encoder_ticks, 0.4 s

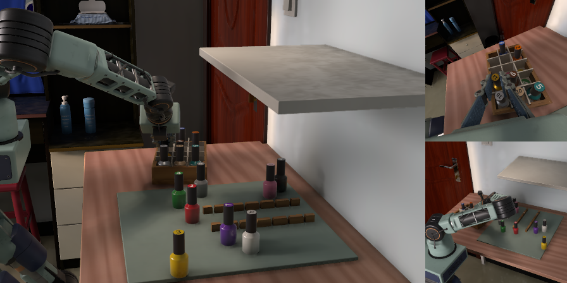R joints 72 70 72 123 -25 31 -75, 454 103 104, 15 77 -63, 98 -19 0, 20. Torso joints 319. Base. Camera 290 -1277 536, 20 93 -30, 98 -21 0
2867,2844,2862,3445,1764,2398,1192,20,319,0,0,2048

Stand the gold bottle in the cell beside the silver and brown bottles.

2863,2850,2851,3444,1759,2392,1187,35,319,0,0,2048
